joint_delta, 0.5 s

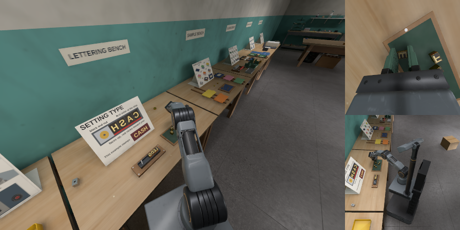R joints 14 62 63 -40 52 96, 640 -238 55, 4 -53 -85, -100 -7 0, 24. Torso joints 516. Base. Camera 17 131 732, 68 -31 -66, -42 -91 0

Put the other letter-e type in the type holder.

R459390620502505519491 B500500500
